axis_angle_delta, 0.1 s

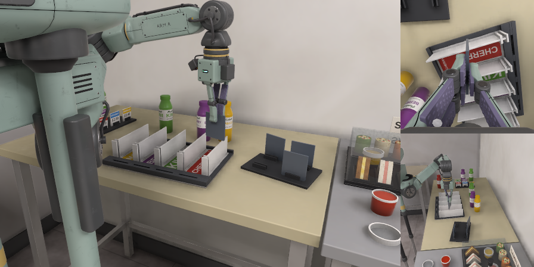R 553 -168 1004, 1 -1 -100, -97 25 -1, 3. Base. Camera -177 -479 1241, 84 41 -34, 44 -90 1

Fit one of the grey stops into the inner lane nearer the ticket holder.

position: -2.9 5.7 0.0; rotation: 0.08 0.09 0.99 6.0; gripper: 0.0
